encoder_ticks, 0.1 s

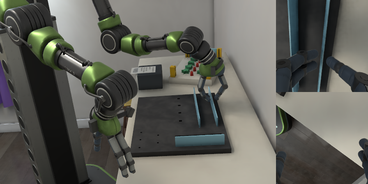R joints -8 58 18 6 -115 9, 666 -124 114, 0 0 -100, 100 0 0, 126, tips 0 -75 146, 12 74 147, -12 74 147. L joints 15 13 88 -22 -67 -145, 580 390 72, 0 0 -100, 68 73 0, 14, tips 0 16 145, 12 -15 146, -12 -15 146. Torso joints 684. Base. Camera 1334 -499 656, -73 53 -42, 63 77 -11
1952,2709,2249,2116,736,2151,126,0,-75,146,12,74,147,-12,74,147,2214,2193,3051,1797,1286,400,14,0,16,145,12,-15,146,-12,-15,146,684,0,0,2048

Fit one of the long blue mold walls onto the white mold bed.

1952,2709,2249,2116,736,2151,126,0,-75,146,12,74,147,-12,74,147,2214,2191,3018,1790,1319,415,13,0,14,145,12,-14,146,-12,-14,146,684,0,0,2048
